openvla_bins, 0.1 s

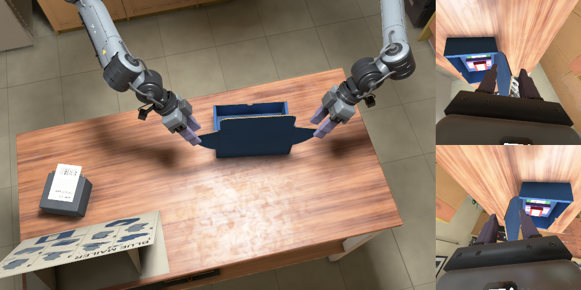R -66 -32 1259, 53 56 63, -4 -73 68, 47. L 286 -52 1258, -47 62 63, 4 73 -68, 46. Base. Camera 1343, -2 -39 -92

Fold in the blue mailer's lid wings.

128 126 130 134 127 128 18 127 126 130 135 128 128 16 128 128 128
